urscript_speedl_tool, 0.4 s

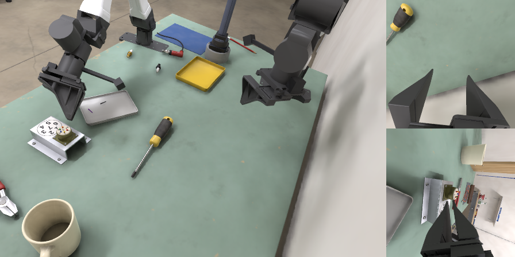R -232 485 470, -17 46 -87, 12 -87 -48, 10. L 220 389 502, -7 99 -8, 93 10 36, 75. Camera 555, 11 71 69, 99 -15 0

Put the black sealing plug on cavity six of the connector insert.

speedl(in_tool([0.029, -0.104, -0.133, 1.08, 0.32, -1.01]), a=5) # right
rq_move(221) # right
speedl(in_tool([0.000, 0.000, 0.000, 0.00, 0.00, 0.00]), a=5) # left
rq_move(0) # left
